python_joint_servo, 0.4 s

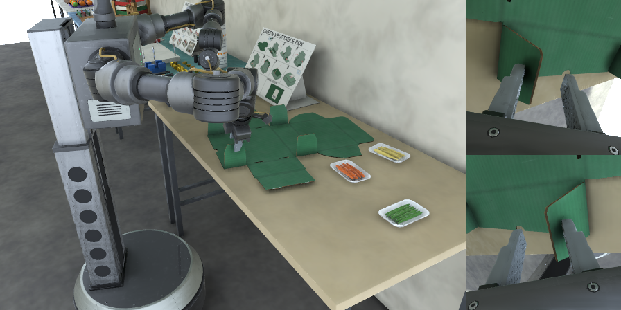R joints 97 49 -105 125 -52 9 -21, 422 -179 906, -6 48 -87, 12 -87 -49, 40. L joints 98 26 -106 132 -49 -14 19, 391 40 906, 7 -49 -87, 12 -86 49, 40. Torso joints 689. Base. Camera 269 -1344 1517, 11 86 -49, 99 -14 -3
right.servo_j([1.697, 0.859, -1.835, 2.178, -0.911, 0.164, -0.365])
right.gripper.move(0.040)
left.servo_j([1.704, 0.455, -1.845, 2.313, -0.848, -0.244, 0.327])
left.gripper.move(0.040)
torso.move(0.689)
base.move(0.000, 0.000, 0.000)

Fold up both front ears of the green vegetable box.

right.servo_j([1.570, 0.773, -1.823, 2.155, -0.818, 0.064, -0.362])
left.servo_j([1.578, 0.365, -1.844, 2.201, -0.784, -0.339, 0.243])
torso.move(0.688)
